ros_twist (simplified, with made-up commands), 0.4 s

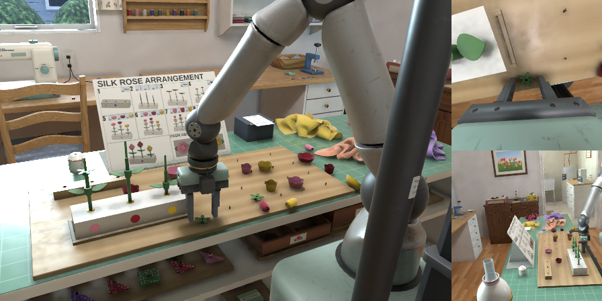R 343 255 37, 0 0 -100, -13 -99 0, 49. Camera -359 564 526, 82 -43 -39, -45 -89 3

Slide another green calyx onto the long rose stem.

twist: {linear: {x: 0.000, y: 0.000, z: -0.023}, angular: {x: 0.00, y: 0.00, z: 0.00}}
gripper: {position: 0.043}
